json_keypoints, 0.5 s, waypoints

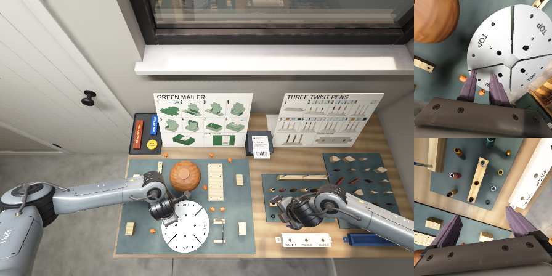R 219 -299 990, 0 0 -100, -86 -51 0, 94. L 209 150 955, -14 2 -99, -90 -41 12, 29. Base. Head 0 69. Camera 216 0 1814, 36 0 -93, 0 -100 0
{"right": {"points": [219.4, -299.5, 1109.8, 268.3, -270.0, 989.9, 170.4, -328.5, 989.8]}, "left": {"points": [225.4, 146.8, 1074.0, 186.7, 139.5, 958.0, 230.9, 159.8, 952.3]}, "base": [0.0, 0.0, 0.000], "head": [0.001, 1.200]}

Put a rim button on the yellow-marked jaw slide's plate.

{"right": {"points": [219.0, -299.3, 1109.9, 267.9, -269.9, 989.9, 170.0, -328.4, 989.9]}, "left": {"points": [260.2, 204.2, 1065.0, 227.3, 184.5, 948.7, 241.4, 231.5, 947.1]}}
